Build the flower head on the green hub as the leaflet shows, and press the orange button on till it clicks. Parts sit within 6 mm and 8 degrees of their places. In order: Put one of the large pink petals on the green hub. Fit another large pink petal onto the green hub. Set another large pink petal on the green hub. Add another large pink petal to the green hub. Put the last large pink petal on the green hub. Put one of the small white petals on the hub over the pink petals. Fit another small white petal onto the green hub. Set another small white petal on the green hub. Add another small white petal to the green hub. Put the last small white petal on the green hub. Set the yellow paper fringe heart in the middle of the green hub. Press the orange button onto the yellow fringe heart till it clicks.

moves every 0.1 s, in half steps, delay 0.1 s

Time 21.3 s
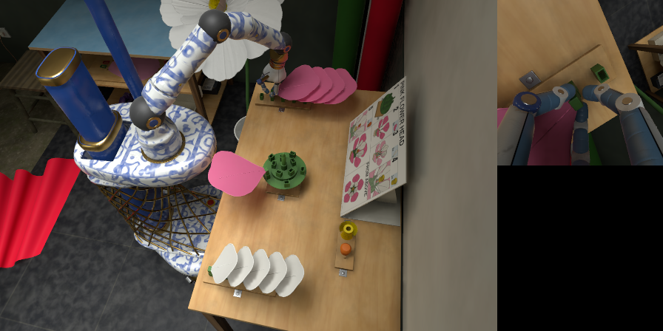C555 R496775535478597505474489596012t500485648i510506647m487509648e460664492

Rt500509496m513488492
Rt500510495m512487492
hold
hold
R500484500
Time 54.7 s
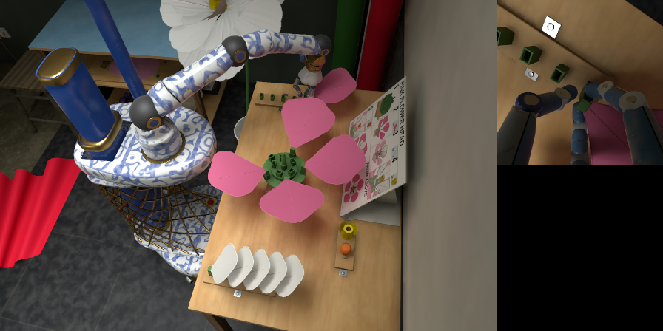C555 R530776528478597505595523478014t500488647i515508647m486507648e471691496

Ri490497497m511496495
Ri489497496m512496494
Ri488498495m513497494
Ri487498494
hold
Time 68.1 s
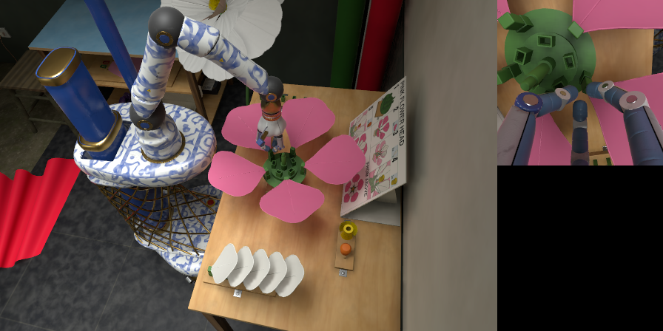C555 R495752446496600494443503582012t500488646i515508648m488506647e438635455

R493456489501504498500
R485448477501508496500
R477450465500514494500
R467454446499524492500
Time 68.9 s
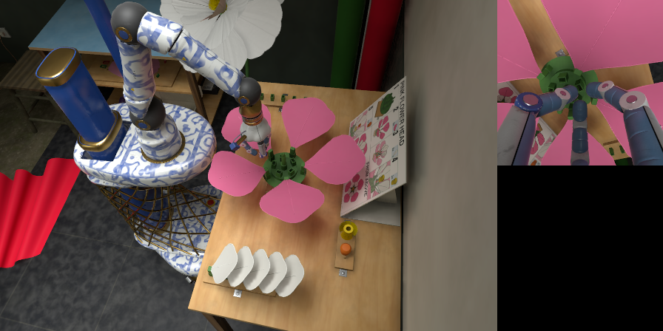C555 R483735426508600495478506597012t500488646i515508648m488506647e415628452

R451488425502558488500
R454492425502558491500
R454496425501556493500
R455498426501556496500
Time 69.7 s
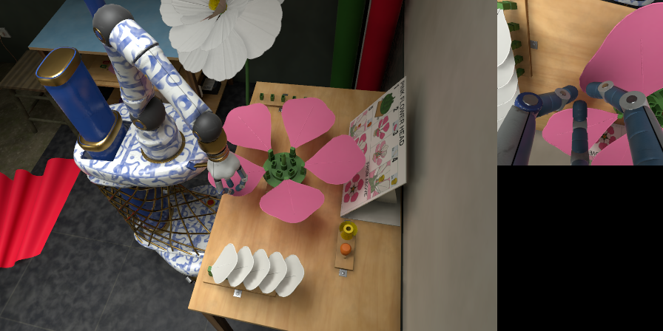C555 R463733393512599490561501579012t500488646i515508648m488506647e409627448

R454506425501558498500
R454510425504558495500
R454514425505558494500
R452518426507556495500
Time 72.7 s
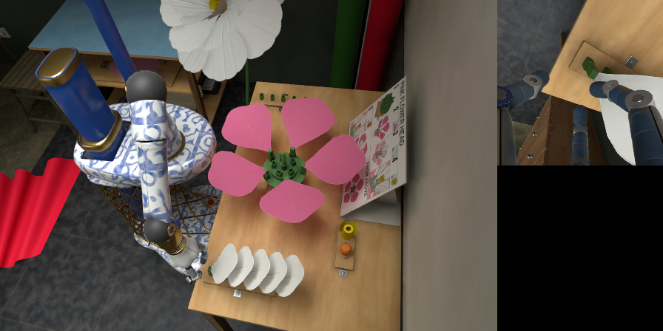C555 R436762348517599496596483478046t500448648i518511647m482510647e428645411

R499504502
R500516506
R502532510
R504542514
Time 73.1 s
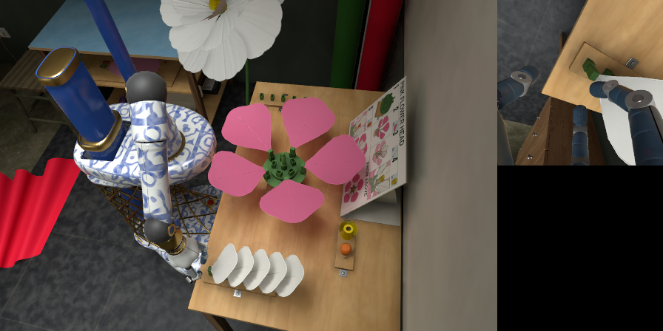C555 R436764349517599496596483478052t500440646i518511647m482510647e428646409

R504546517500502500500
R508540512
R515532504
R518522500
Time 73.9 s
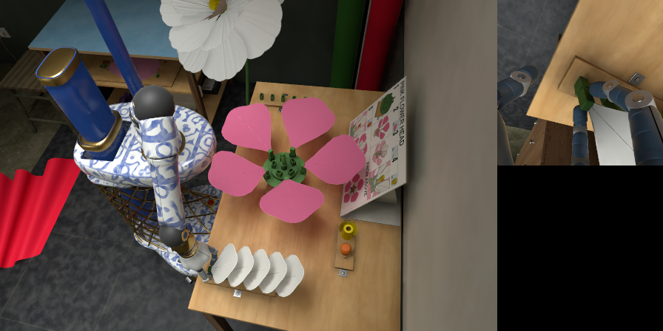C555 R441777352516599496596483477052t500440646i518511647m482510647e431651405

hold
Ri495497500m505497500
hold
Ri495497500m505497500
Ri496497500m504497500
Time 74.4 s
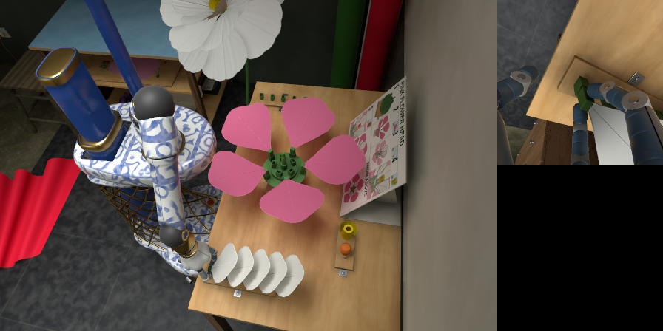C555 R441776352517599496596483477047t500440646i515509647m485508647e431651405

Ri494497499m506497499
Ri493497499m507497499
Ri492497497m508497497
Ri490497496m510497496
Rm511498495
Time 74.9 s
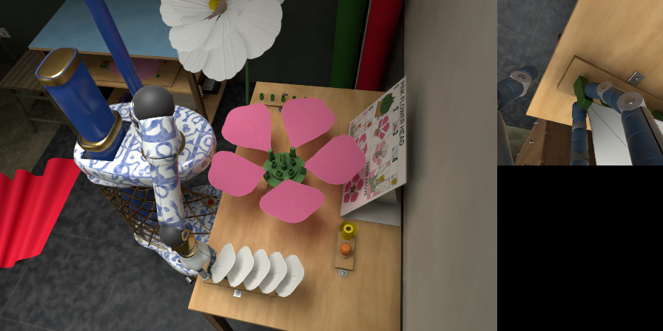C555 R441776352517599496596483477044t500440646i514507648m486507648e431651405

Ri489498495m511499495
hold
hold
R500484500
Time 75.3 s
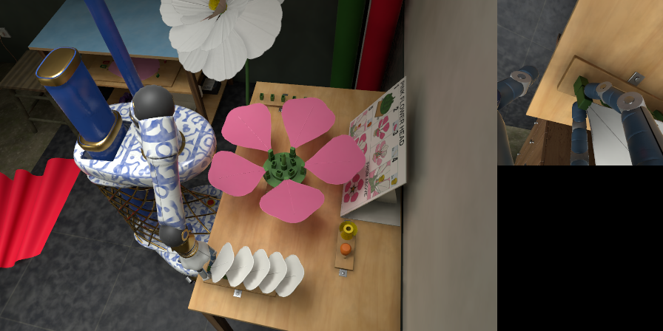C555 R441776352517599496596483477044t500440646i513507648m486507648e431651405

R501464498
R501446498
R502434501e496470539
R505416507500502500500e495462550
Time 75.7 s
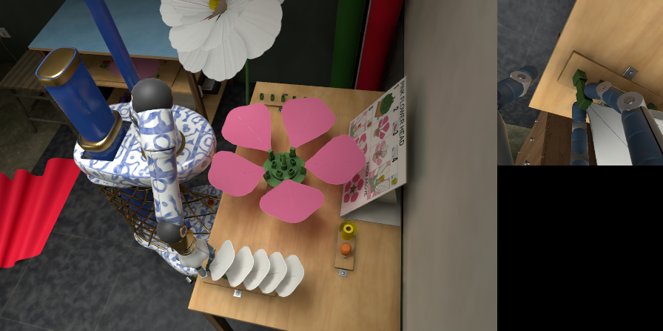C555 R441768351517599496596483477044t500440646i513507648m486507647e430646411

R511404512500504500500e488458561
R519404518500508500500e486460564
R527414527500510500500
R536426541500514500500
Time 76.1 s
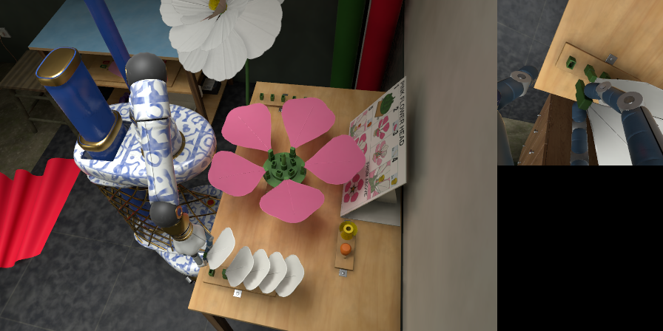C555 R444748355517598495595483473044t500440646i513507648m486507647e427637425

R544436550500516500500
R552448559501516498500
R561460567501518498500
R566472574500518500500
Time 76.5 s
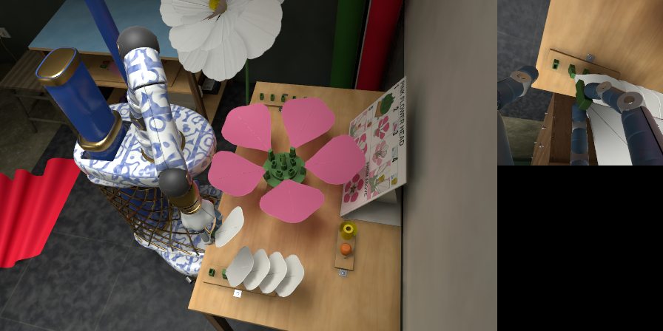C555 R454735367516598493591482462044t500440646i513507648m486507647e421631439

R569484579500518500500
R571494580501520498500
R571500580501520498500
R570508582500520497500
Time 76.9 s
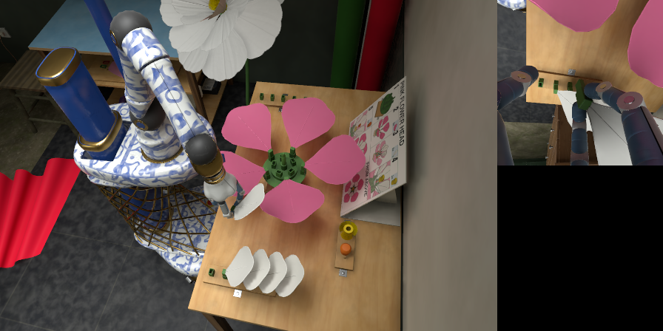C555 R469732384514598490584483449044t500440646i513507648m486507647e418629447

R570512582500520497500
R570514582500520497500
R571516580501518498500
R571518580501518498500
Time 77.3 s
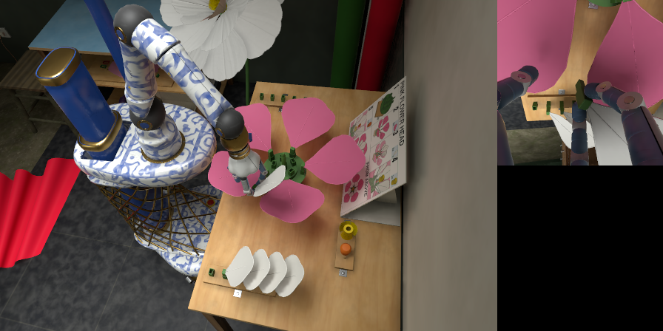C555 R484735402513598487576482437044t500440646i513507648m486507647e423629452

R568522581500518497500
R567524579501516496500
R565528578501514496500
R558532567500510497500
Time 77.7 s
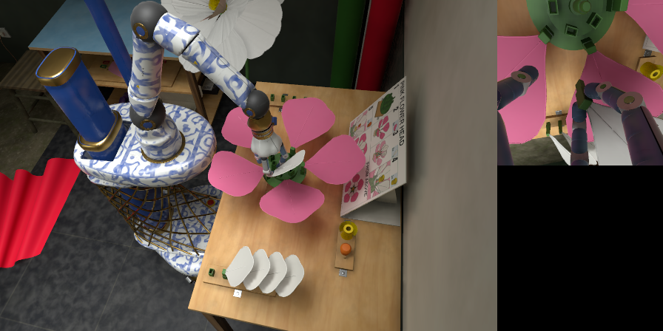C555 R499740419513598486566481428044t500440646i513507648m486507647e432633458

R547534555
R532534537501502498500
R519532521501502498500
R508520509
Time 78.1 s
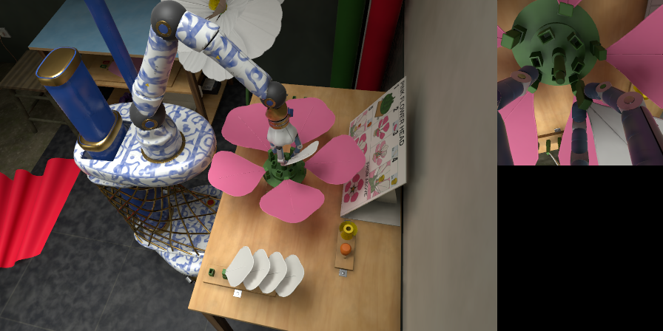C555 R508747430512598485563481425044t500440646i513506648m486507647e441637463

hold
hold
R498500499
R500502500
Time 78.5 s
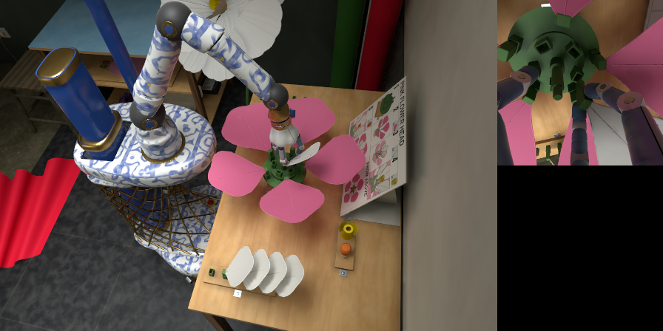C555 R508749430513598485563480425044t500440646i513506648m486507647e441637463

R498504499502502501500
R500508497503502500500
R500510497503502500500
R500510497503502500500
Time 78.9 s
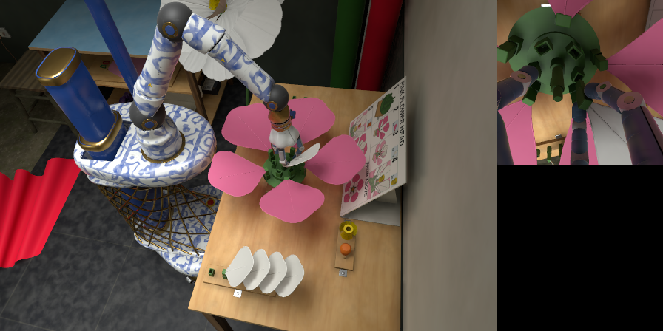C555 R508750430512598486562482424044t500440646i513506648m486507647e442638462

R500510497
R498512499502500501500
R500512500
R500510500
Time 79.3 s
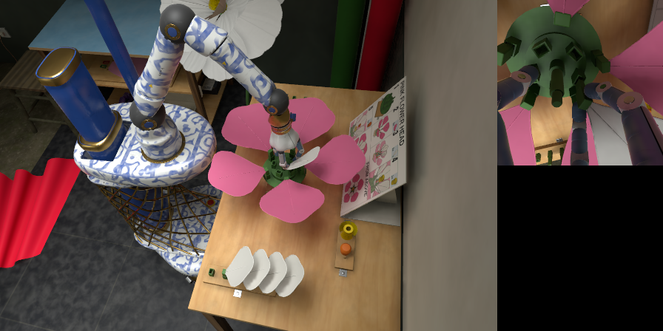C555 R508753430512599488562483423044t500440646i513506648m486507647e444639461

R500510500
R500510500
R500512500
R500512500
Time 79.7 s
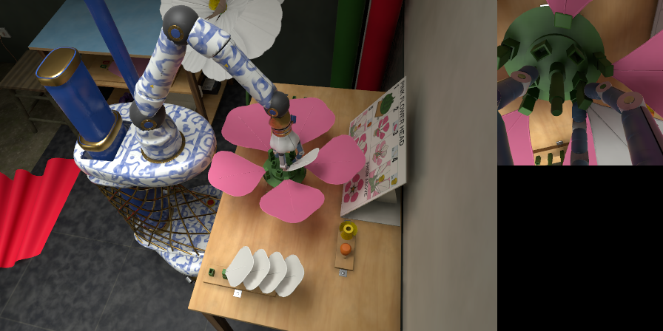C555 R508755430512599488562483423044t500440646i513506648m486507647e446640461

R500510500
R500510500
R500512500
R500508500
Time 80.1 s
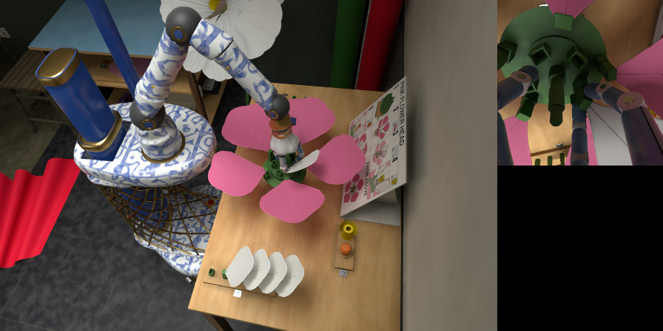C555 R508758430512599488562483423044t500440646i513506648m486507647e447641461

hold
R500500500
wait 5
Ri505503500m495503500
hold
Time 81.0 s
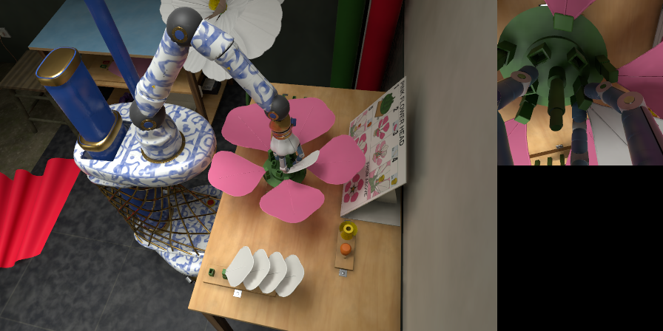C555 R508758430512599488562483423045t500440646i514507647m486507647e447641461

Ri505503499m495503499
Ri504502500m496502500
Ri501501500m499501500
hold
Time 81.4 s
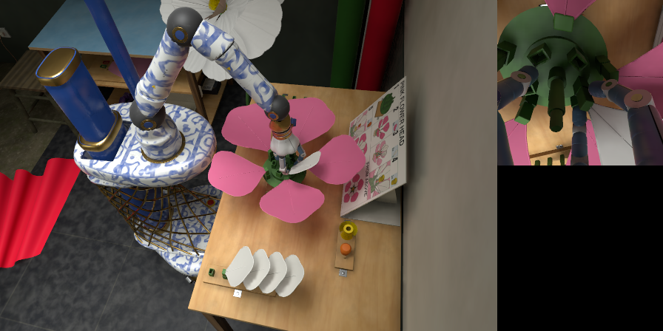C555 R508758430512599488562483423052t500440646i519510647m481510647e447641461

hold
Rm501500500
Ri499501500
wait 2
R492486506
R487472513
R489456509
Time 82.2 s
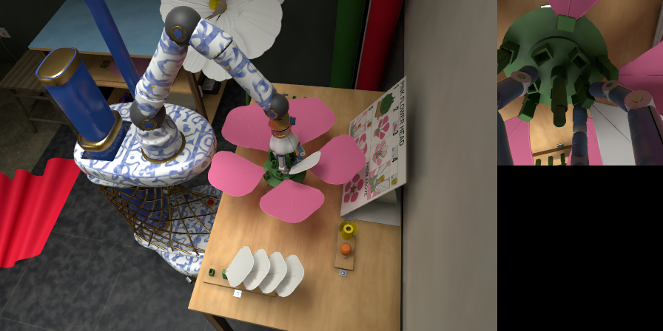C555 R507755431512599488562483423052t500440646i518511647m482510647e444639462

R496448502
R492450488
R482456477
R469460459501496498500
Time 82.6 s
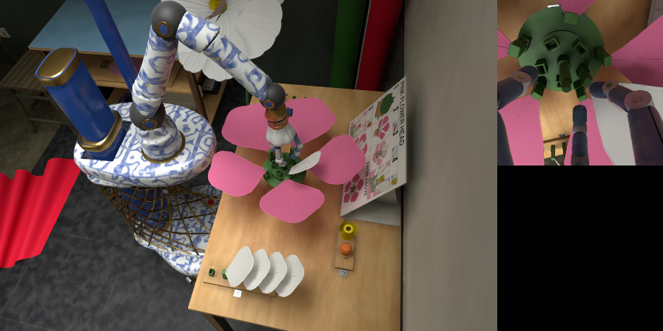C555 R505745429512599488562483423052t500440646i518511647m482510647e437635461

R456462440501494498500
R446466424500490497500
R442472417500486497500
R438476415498484499500
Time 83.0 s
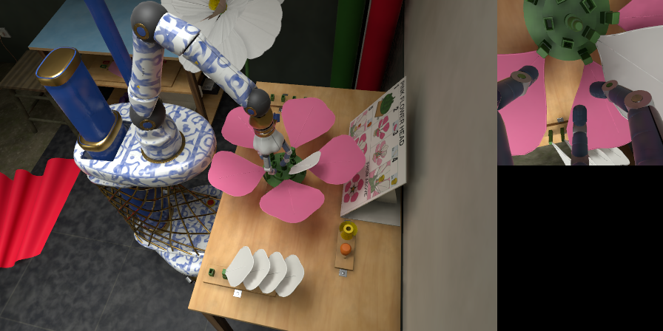C555 R494737414516598489567482429052t500440646i518511647m482510647e426630454

R437480413496482499500
R436482415492480501500
R436484415491480505500
R438486415491482505500
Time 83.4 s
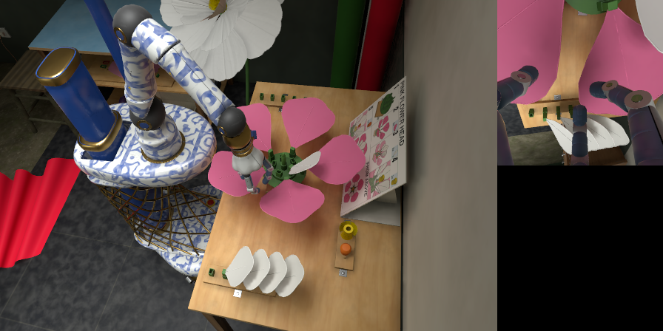C555 R480733395517598487577479440052t500440646i518511647m482510647e419629449

R438490412491482508500
R437498413491482508500
R437506413492482509500
R438516415494482508500
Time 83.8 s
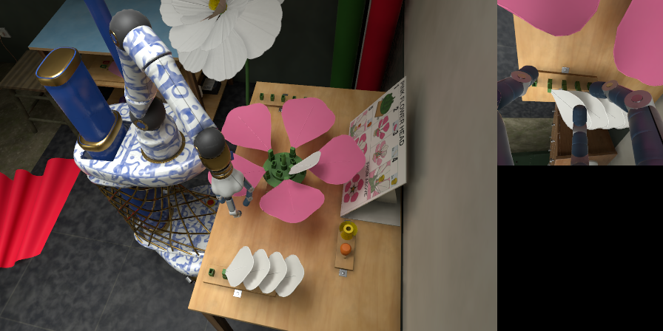C555 R466732376515598484586479453052t500440646i518511647m482510647e419629444

R440528419496482507500
R445540425499482507500
R452552433503482505500
R460566445506482502500e532534430
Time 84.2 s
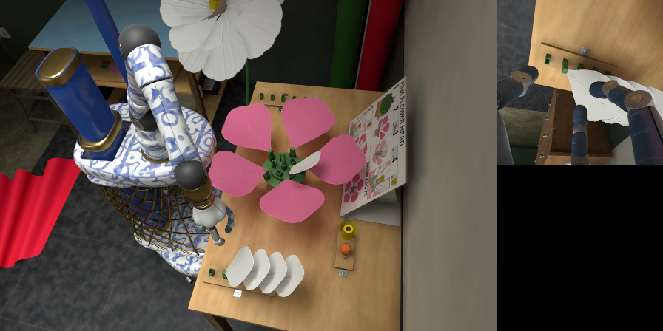C555 R455741359513598486592483465052t500440646i518511647m482510647e426634432

R466578453507482498500e527540424
R473590464508484496500
R478598474508486496500
R486592483505490497500
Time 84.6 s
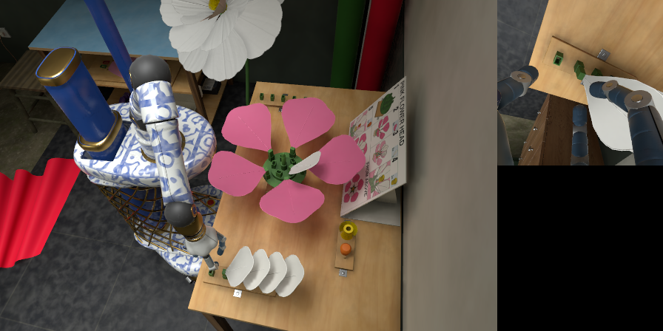C555 R449760351516599494595483476052t500440646i518511647m482510647e431644414

R494582492503494497500
R503560497
R510538498500500500500
R517522499
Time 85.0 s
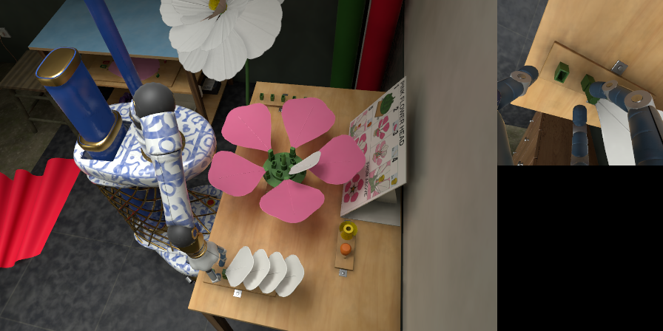C555 R449774350517598497596482478052t500440646i518511647m482510647e432652405

R521514497
R514508496
hold
hold
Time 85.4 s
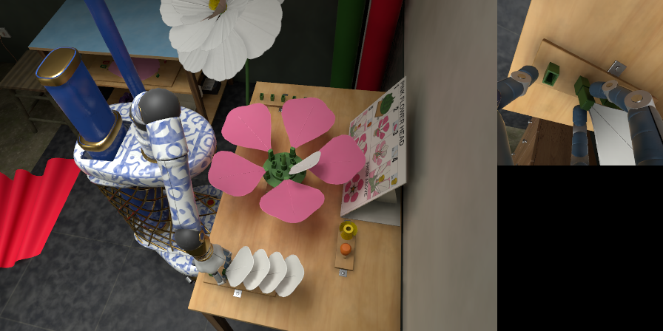C555 R451776349517598496596483478052t500440646i518511647m482510647e434654404

hold
Ri495496500m505497500
hold
Ri495496499m506497499
Ri496498499m504498499
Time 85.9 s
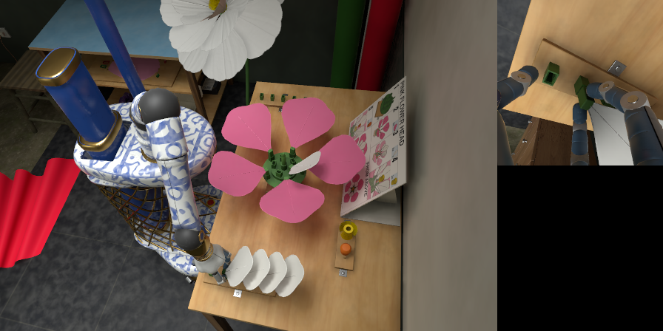C555 R451776349517598496596482478046t500440646i515508647m485508647e434653404

Ri493498498m507498498
Ri491498498m507498499
Ri491498497m508499498
Ri489498496m509499498
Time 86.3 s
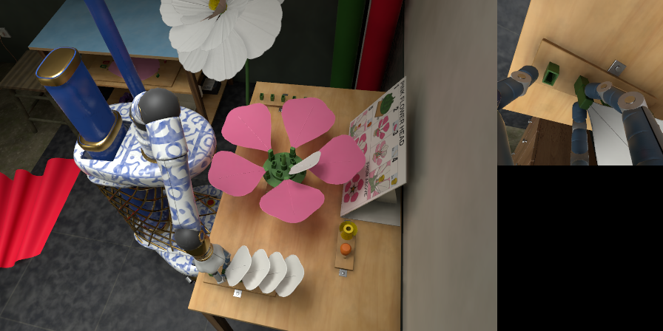C555 R451776349517598496596482478044t500440646i514507648m486507648e433653404

Ri488498495m511499496
Ri488499495m512499495
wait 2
R500484500
R501466498
R502448501
R503438503
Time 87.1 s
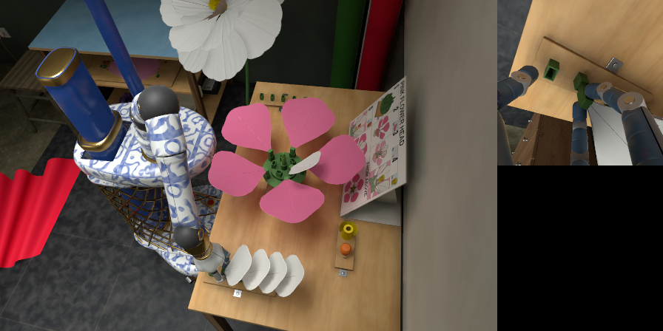C555 R452771349517598496596482478044t500440646i514507648m486507648e433650408

R508436512500498500500
R516436524
R528434542500496500500
R538432558502492501500
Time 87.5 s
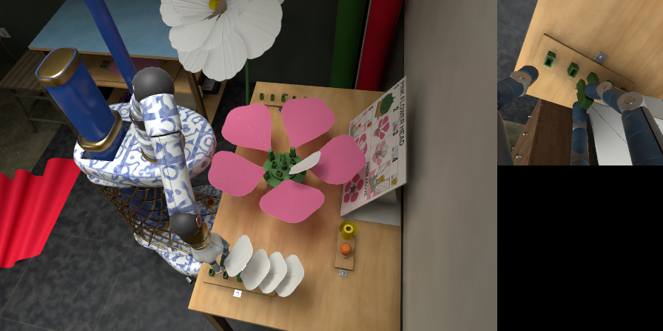C555 R454757353517598496596482479044t500440646i514507648m486507648e430642418

R547436568502488501500
R551442574502484501500
R552446578500482500500
R554448582500482500500
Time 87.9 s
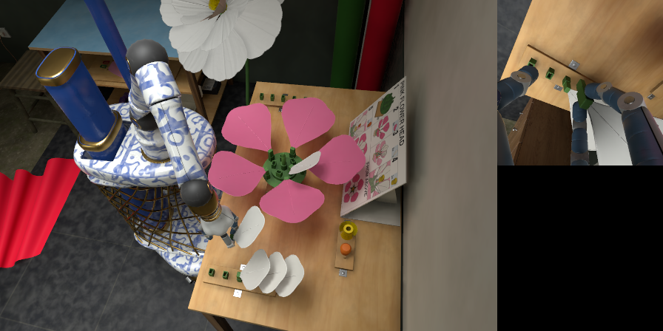C555 R464743368517599498598483489044t500440646i514507648m486507648e427634432

R556452583503482500500
R557456582503482500500
R557458582501482498500
R557458584501480498500
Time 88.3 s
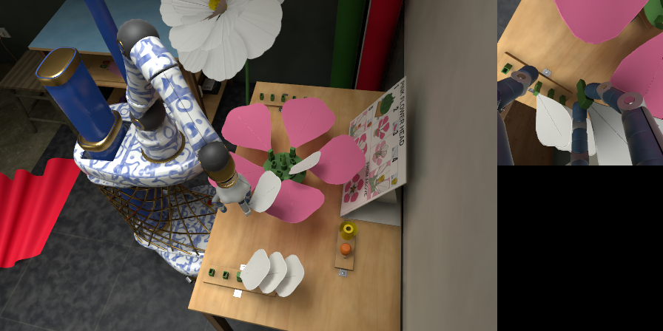C555 R476733386517599500599483502044t500440646i514507648m486507648e421630442

R557462584500480500500
R559466586503482500500
R557472587503482500500
R557478587501482498500
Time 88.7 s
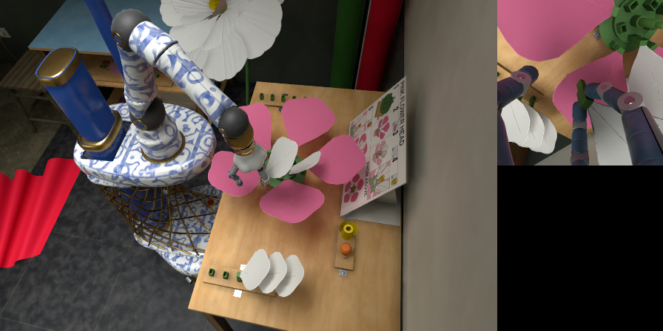C555 R489725405517599503597483516044t500440646i514507648m486507648e419629447

R559488588501482498500
R556500586501482498500
R551516576501484498500
R543528564501486498500
